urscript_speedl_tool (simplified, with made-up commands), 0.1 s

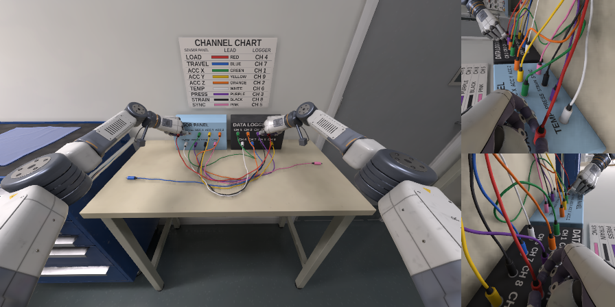R 185 340 693, -2 69 72, -100 0 -3, 3, tips 21 34 106, 19 58 108, 6 45 63, -10 43 56, -22 42 51. L -252 339 687, 0 69 72, -100 0 0, 3, tips 20 -33 106, 19 -58 107, 7 -45 63, -10 -43 56, -22 -42 51. Base. Head 0 34. Camera 437, 0 55 84, 100 0 0

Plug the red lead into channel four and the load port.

right: speedl(in_tool([0.001, 0.006, -0.112, 0.00, -0.11, -0.01]), a=5)
right: rq_move(255)
right: set_thumb([0.000, 0.000, 0.000])
right: set_index([0.000, 0.000, 0.000])
right: set_middle([0.000, 0.000, 0.000])
right: set_ring([0.000, 0.000, 0.000])
right: set_little([0.000, 0.000, 0.000])
left: speedl(in_tool([-0.008, 0.000, 0.005, 0.00, 0.00, 0.00]), a=5)
left: rq_move(255)
left: set_thumb([0.000, 0.000, 0.000])
left: set_index([0.000, 0.000, 0.000])
left: set_middle([0.000, 0.000, 0.000])
left: set_ring([0.000, 0.000, 0.000])
left: set_little([0.000, 0.000, 0.000])
set_base([0.000, 0.000, 0.00])
set_head([0.00, 0.00])
